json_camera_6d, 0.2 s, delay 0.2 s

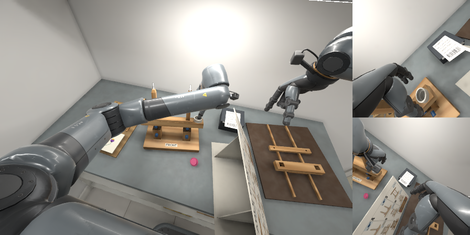R 320 -11 472, -21 90 39, 20 -35 91, 70, tips 17 -13 122, 29 103 124, 6 44 75, -13 40 67. L 107 -32 673, -24 77 59, -15 58 -80, 71, tips 17 -3 124, 28 -90 125, 6 -91 125, -13 -40 67. Base. Head 17 49. Camera 685, 0 -66 -75
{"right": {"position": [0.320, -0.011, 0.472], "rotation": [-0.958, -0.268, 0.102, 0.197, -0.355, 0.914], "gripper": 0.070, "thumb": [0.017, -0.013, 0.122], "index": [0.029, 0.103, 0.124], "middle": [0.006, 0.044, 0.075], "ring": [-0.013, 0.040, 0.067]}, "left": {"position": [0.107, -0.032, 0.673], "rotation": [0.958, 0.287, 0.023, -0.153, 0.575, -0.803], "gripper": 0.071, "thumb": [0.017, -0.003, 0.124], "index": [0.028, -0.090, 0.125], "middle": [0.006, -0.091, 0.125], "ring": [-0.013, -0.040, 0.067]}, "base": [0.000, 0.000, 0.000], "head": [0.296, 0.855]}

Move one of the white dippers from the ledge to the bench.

{"right": {"position": [0.320, -0.011, 0.472], "rotation": [-0.958, -0.268, 0.102, 0.197, -0.355, 0.914], "gripper": 0.070, "thumb": [0.017, -0.013, 0.122], "index": [0.029, 0.106, 0.123], "middle": [0.006, 0.044, 0.075], "ring": [-0.013, 0.040, 0.066]}, "left": {"position": [0.111, -0.018, 0.680], "rotation": [0.937, 0.344, 0.060, -0.150, 0.553, -0.820], "gripper": 0.060, "thumb": [0.017, -0.009, 0.124], "index": [0.027, -0.084, 0.125], "middle": [0.006, -0.084, 0.125], "ring": [-0.013, -0.039, 0.067]}, "base": [0.000, 0.000, 0.000], "head": [0.296, 0.855]}
